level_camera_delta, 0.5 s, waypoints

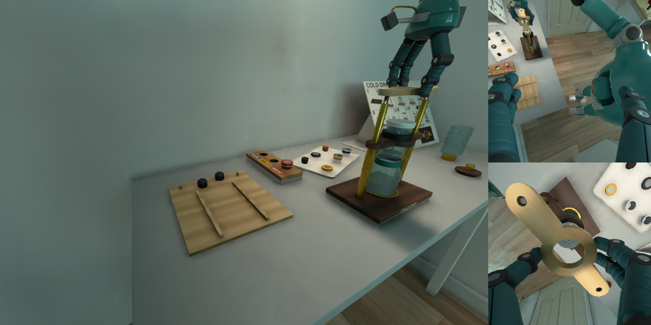R 342 25 436, 1 100 0, 11 0 99, 64, tips 0 -42 145, 12 38 147, -12 39 147. L -125 -329 164, 69 72 -6, 9 -17 -98, 126, tips 0 75 145, 12 -74 147, -12 -74 147. Base. Head -9 24. Camera 1052, 0 41 91, 100 0 0

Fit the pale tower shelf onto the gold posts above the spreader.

R500504498499500501485t500519497i500485498m500484498 L500500500 B500500500
